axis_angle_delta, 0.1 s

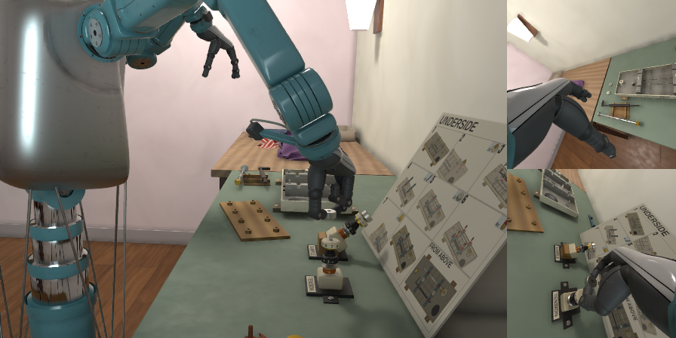R 169 -715 112, 0 1 -100, 100 0 0, 9, tips 18 30 106, 18 63 108, 6 45 63. L 464 -91 347, 0 0 -100, -100 0 0, 96, tips 15 12 123, 21 -106 124, 4 -106 125. Base. Camera -416 -1132 332, 69 70 -19, 72 -70 2

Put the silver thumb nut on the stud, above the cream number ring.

right position: -0.7 -1.3 -0.7; rotation: -0.13 0.08 0.99 1.0; gripper: 0.0; thumb: 0.0 0.4 -0.2; index: 0.1 -0.7 -0.3; middle: 0.0 0.0 0.0
left position: 0.0 0.0 0.0
base: 0.0 0.0 0.0
